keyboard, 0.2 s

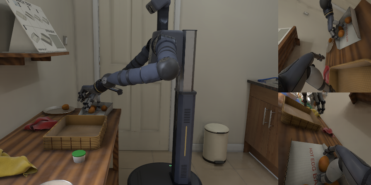R -300 399 1421, -8 98 -17, -68 -18 -71, 66, tips 15 7 124, 24 89 126, 6 86 125, -10 40 61, -22 40 56. L -289 300 1152, -56 82 -7, 47 25 -85, 96, tips 15 12 123, 24 -105 124, 6 -106 126, -10 -40 67, -21 -39 60. Base. Camera 430, 0 20 98, 100 -1 0

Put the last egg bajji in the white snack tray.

R> r9 x1 index 0 -1 0 middle 0 1 1 little -1 0 1
